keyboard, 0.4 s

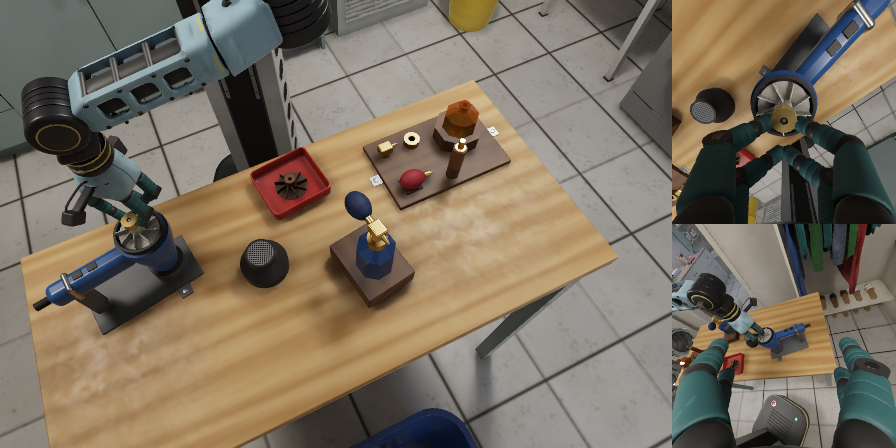R -605 413 460, 52 59 -61, -86 34 -39, 112, tips 19 -66 131, 19 66 131, -19 66 131, -19 -66 131. L -342 634 364, 0 100 1, -97 0 25, 16, tips 18 16 129, 19 -17 130, -19 -5 128, -19 4 128. Base. Camera 824, -3 89 46, 100 4 0

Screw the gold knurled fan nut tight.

L> d3 s1 e10 x15
